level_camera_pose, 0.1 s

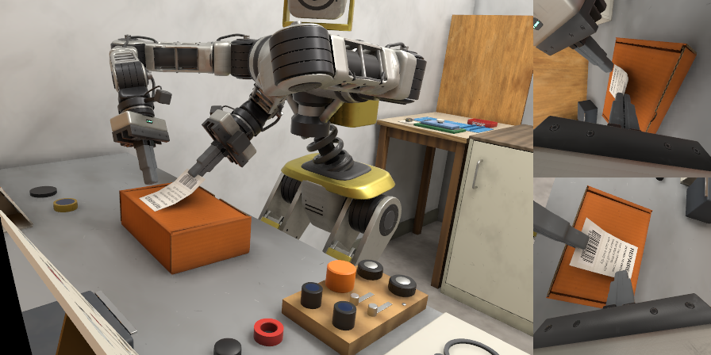R -208 278 836, 28 85 -45, -45 -29 -84, 0. L -122 268 851, -62 64 -45, 51 77 38, 0. Base. Camera 391, 2 30 95, 100 -5 0
R448570459528585455455471416000 L469567463438564455551577538000 B500500500

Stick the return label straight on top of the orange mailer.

R453572452528585455455471416000 L470572463438564455551577538000
